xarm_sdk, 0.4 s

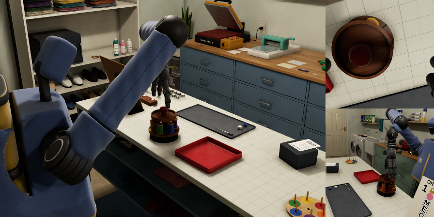R 637 270 195, 0 0 -100, 10 100 0, 151, tips 0 -87 178, 15 87 179, -15 87 179. Camera -105 -1404 899, 38 84 -38, 91 -41 -2
arm.set_servo_cartesian([636.7, 269.7, 194.9, -180.0, -0.2, 174.3])
arm.set_gripper_position(841)
arm.move_thumb(0.0, -86.6, 177.5)
arm.move_index(15.2, 86.5, 178.8)
arm.move_middle(-15.2, 86.5, 178.8)

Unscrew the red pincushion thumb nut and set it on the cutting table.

arm.set_servo_cartesian([634.6, 261.3, 196.3, -179.9, 0.2, 163.6])
arm.set_gripper_position(698)
arm.move_thumb(0.0, -73.8, 176.7)
arm.move_index(15.2, 71.9, 178.0)
arm.move_middle(-15.2, 71.9, 178.0)
